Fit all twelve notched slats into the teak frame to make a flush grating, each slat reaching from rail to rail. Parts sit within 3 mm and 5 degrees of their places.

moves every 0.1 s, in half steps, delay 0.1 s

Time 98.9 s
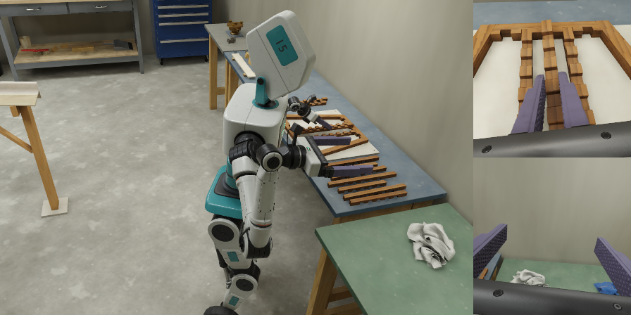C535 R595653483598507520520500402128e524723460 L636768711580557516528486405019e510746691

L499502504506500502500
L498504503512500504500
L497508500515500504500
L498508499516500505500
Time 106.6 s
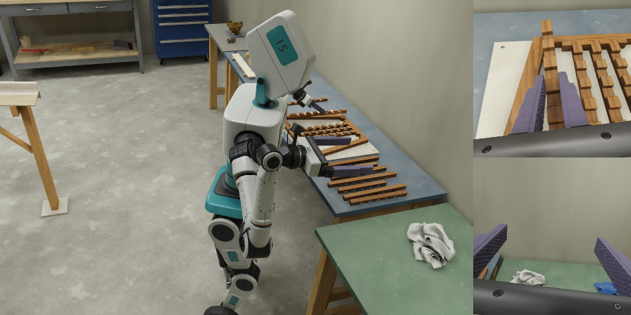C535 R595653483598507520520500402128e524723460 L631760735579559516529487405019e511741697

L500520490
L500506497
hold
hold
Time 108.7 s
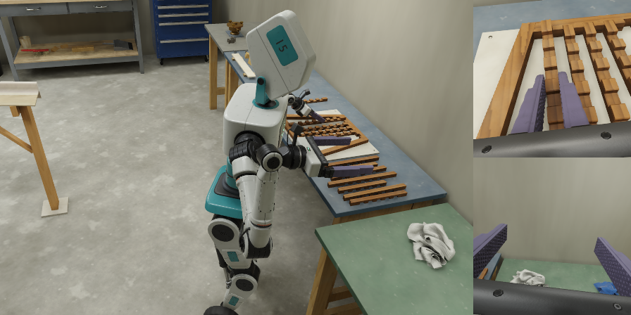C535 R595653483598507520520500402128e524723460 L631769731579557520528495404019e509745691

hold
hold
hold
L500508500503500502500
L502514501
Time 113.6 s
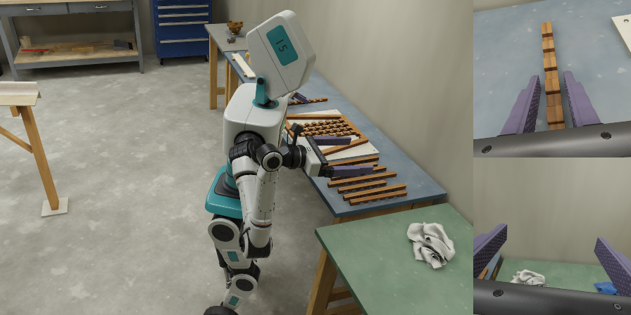C535 R595653484598507520520500402128e524723460 L619775799580555524529501404034e535731714

hold
hold
hold
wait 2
L500482500
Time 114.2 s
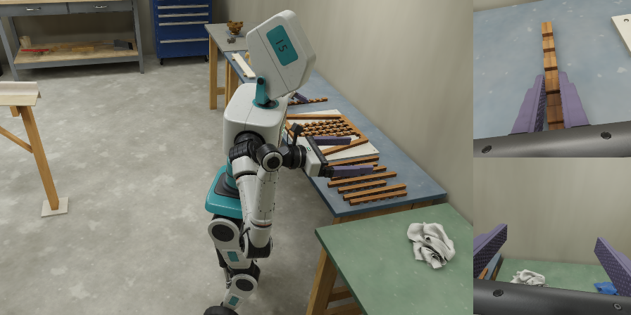C535 R595653484598507520520500402128e524723460 L619775799580555524529501404019e535731714

L500462500
L508442493e485488506
L513426487499500502500e482484507
L510418477
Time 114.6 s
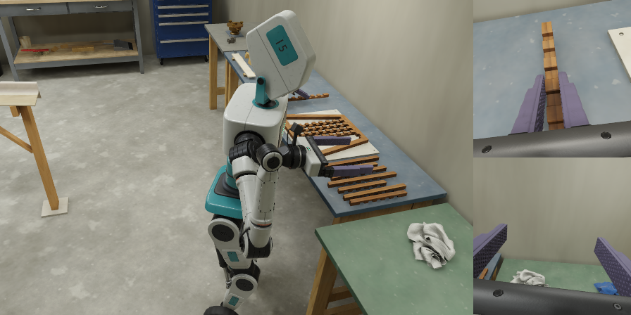C535 R595653484598507520520500402128e524723460 L620765798580555524529501404019e532729715

L504414468
L485418461
L467426457500502497500
L464444462498502496500e463510482
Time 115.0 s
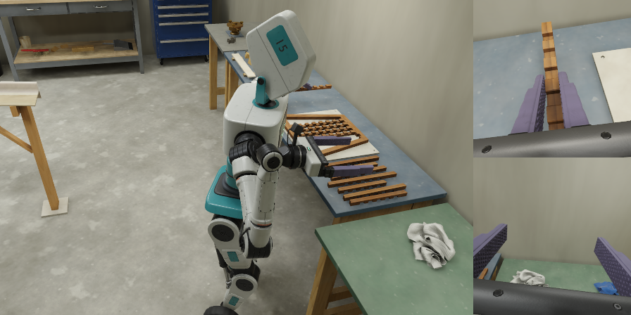C535 R595653484598507520520500402128e524723460 L618747791579556525529501404019e523725715

L466466472e482522481
L481486485e493516490
hold
hold
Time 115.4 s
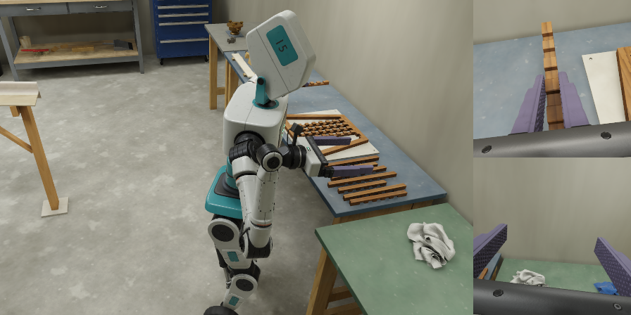C535 R595653484598507520520500402128e524723460 L612740786580555524529500404019e517727711

hold
hold
B497500496
B492500488
L497498500 B487500480
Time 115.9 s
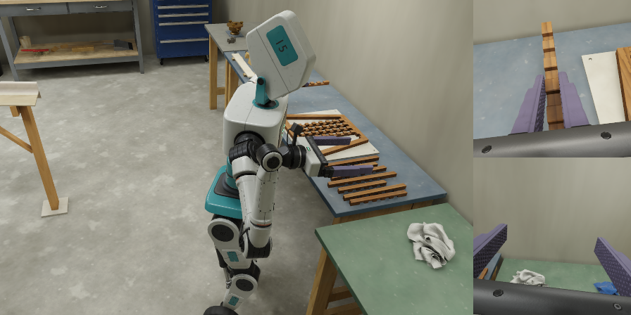C535 R594653483598507520520500402128e523723460 L613740785580555523528500404019e518727712

L498498499 B482500472
R498500499 B477501464
L501500498 B472501457
B468502451
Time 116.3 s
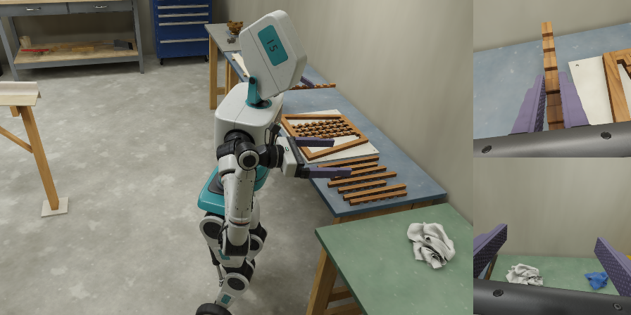C535 R577653479599507512512500401128e505723462 L622740779582555516520500402019e520727713

R496500499 L500498500 B464502444
B460502439
B457502434
L498500499 B454503429
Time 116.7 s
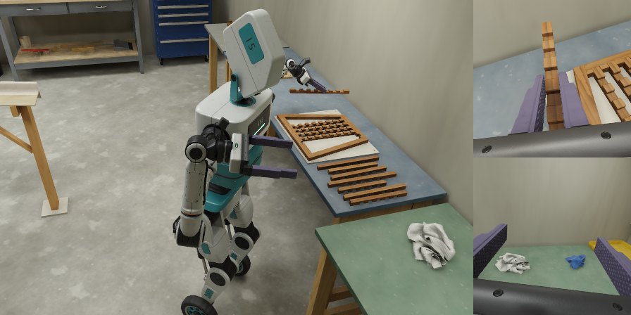C535 R541653476600507494494500400128e468723472 L637740763583555502503500400019e526727716

L501500498 B452504426
B450504423
B449504421
B449504420
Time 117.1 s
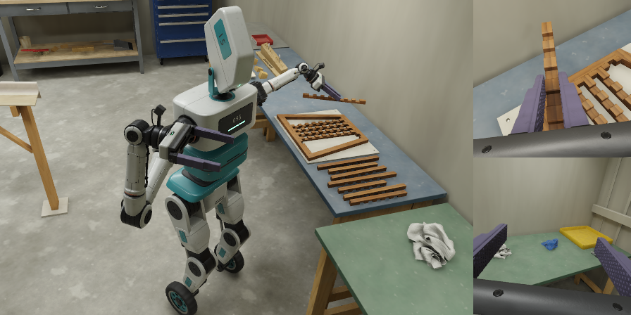C535 R494653481596507472472500404128e421723494 L653740739582555483480500402019e534727719

B449504420
B449503421
B450503422
B451504425
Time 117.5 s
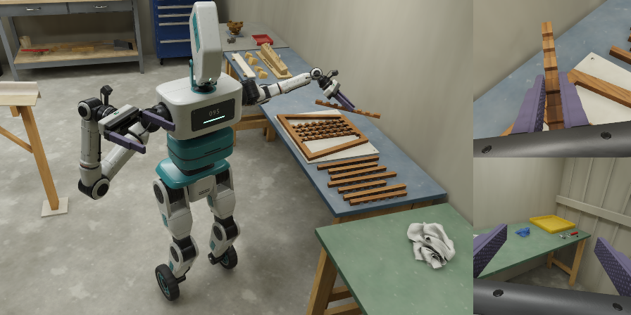C535 R445653499586507449449500414128e378723529 L663740709575555463456500410019e543727719

B453504428
B456503431
B459502436
L500500500 B462502442
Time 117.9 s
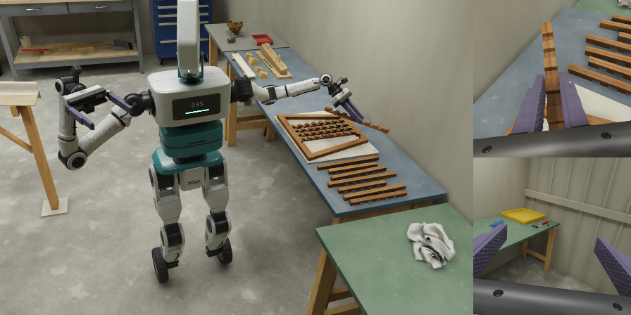C535 R406653525572507431431500428128e348723570 L666740680565555447437500422019e551727717

B466501447
B470501453
L500500500 B475501461
R501500498 B479501469
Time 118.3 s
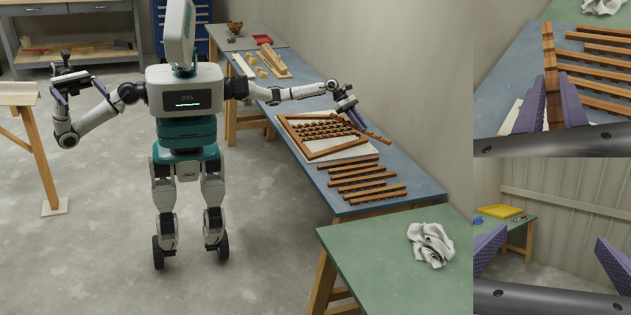C535 R381653550559507420419500441128e331723604 L664740659555555437425500434019e557727715

R504500498 L500500503 B484500476
B490500484
L499500502 B495500492
B503500498
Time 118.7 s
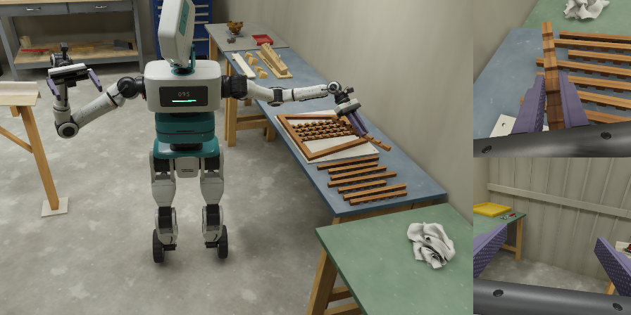C535 R372653563553507415415500447128e326723621 L662740650550555433420500440019e559727713

R501500498 B514500500
B527500501
L501500496 B539500501
B549500500
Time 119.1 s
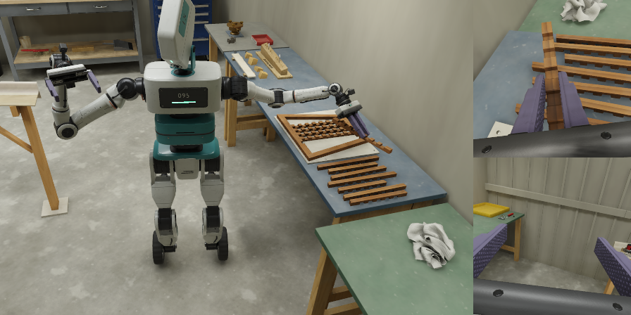C535 R372653558552507415415500448128e326723615 L662740644550555433420499440019e560727708

B555500500
B559500500
B561500500
B559500501
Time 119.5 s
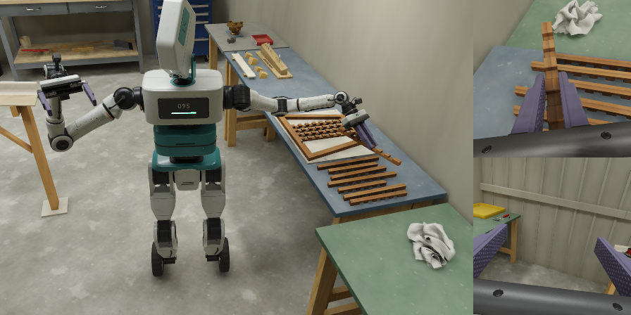C535 R375653533552507415415500447128e329723591 L665740620550555433420500440019e563727684

B554500501
B546500500
B536500500
B524500500
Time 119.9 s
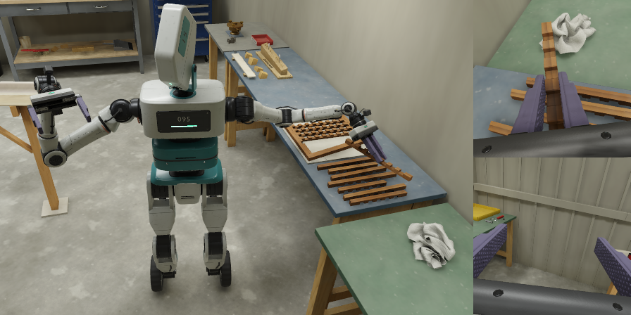C535 R378653508553507415415500447128e332723567 L668740596550555433420500440019e565727660

B511500500
hold
hold
hold
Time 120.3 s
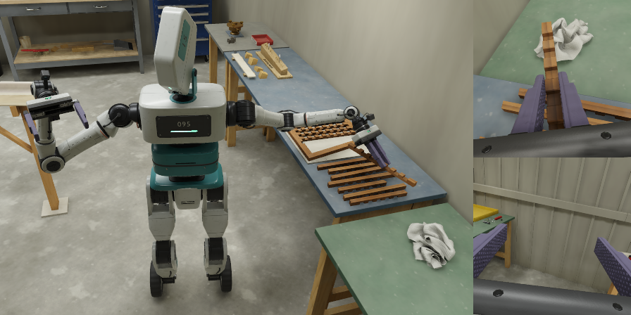C535 R379653502553507415415500447128e333723560 L668740589550555433420500440019e566727653

hold
hold
R500500500
hold
hold
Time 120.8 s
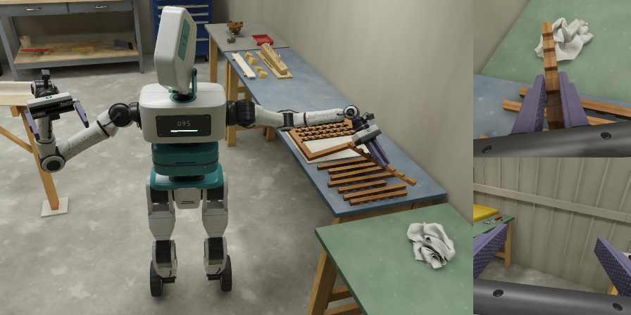C535 R379653502553507415415500447128e333723560 L668740590550555433420500440019e566727653

hold
hold
B506500504
B518500513
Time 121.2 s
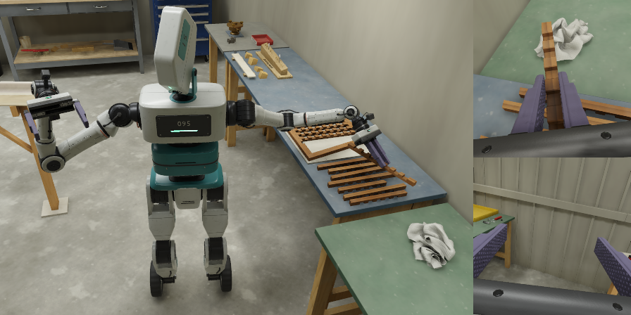C535 R379653502553507415415500447128e333723560 L668740590550555433420500440019e566727653

B528501520
B528501520
B516500512
B510500503
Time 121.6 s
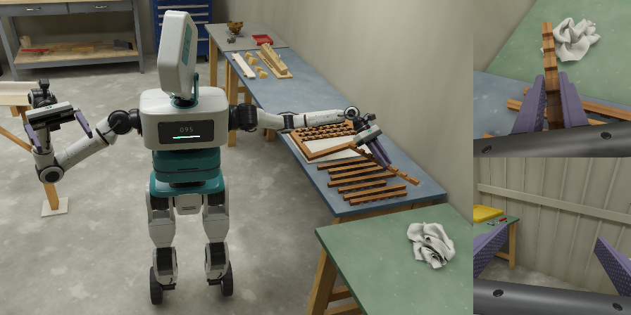C535 R387654486557507418418501443128e337723544 L671740590553555436423500436019e565727649

B518500499
B533500499
B543500500
B543500500
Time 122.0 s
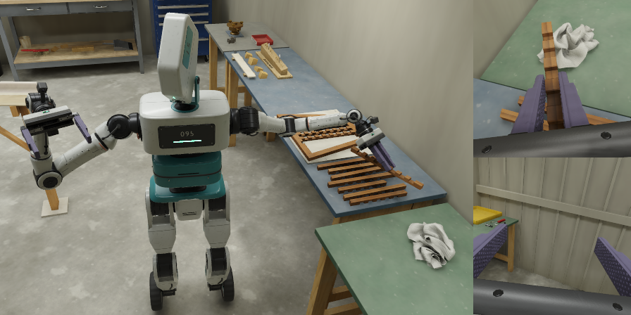C535 R388653477557507418418500443128e338723535 L673740581553555436423499436019e566727640

B532500500
B515500500
B505500504
B506500512
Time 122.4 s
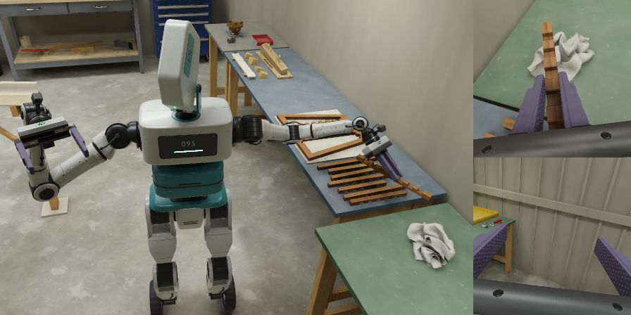C535 R390653465557507418418501442128e341723521 L675740568554555436423500436019e569727626

B514500523
L501502498 B522500533
R502502494 B529501542
B535502550
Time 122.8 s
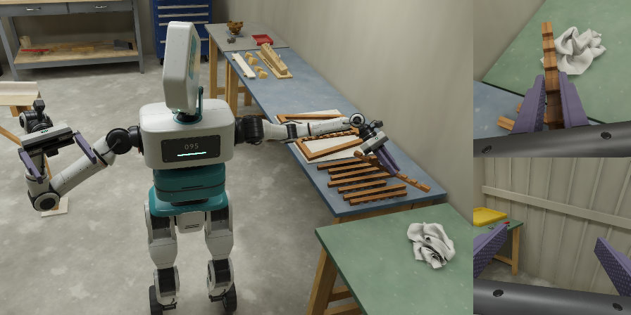C535 R401653453564507423423500436128e346723508 L676740580559555441429500430019e566727628

R504500498 L500500500 B540502558
B544502565
L500500500 B547503570
B550504573
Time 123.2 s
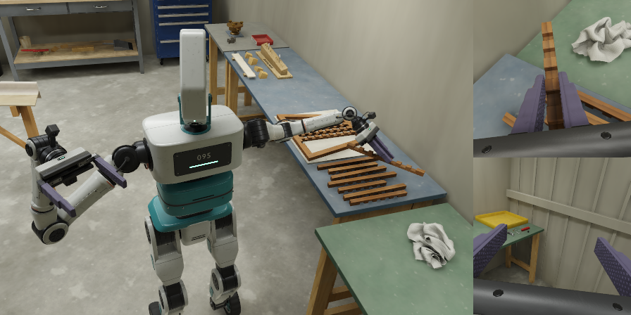C535 R431653426577507437436501423128e365723472 L677740603569555453443500418019e560727629

L502502501 B552504576
B552504577
B552504577
B551503575
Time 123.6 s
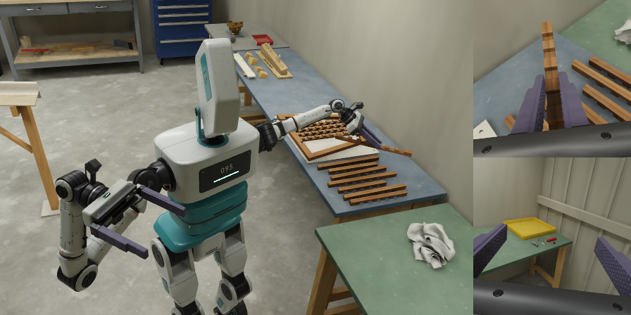C535 R475653401590507457457501410128e399723431 L672740631578555470464500407019e553727630

B549503573
B546503569
B542503563
B538502556
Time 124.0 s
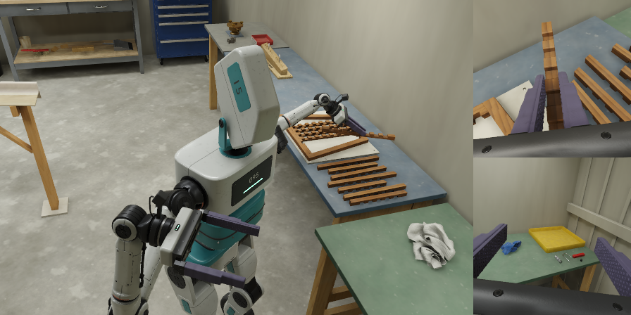C535 R520653388597507478478500403128e441723399 L661740656583555488486500401019e545727628

B533502548
B527501540
L500500500 B521500531
L501500498 B514500521
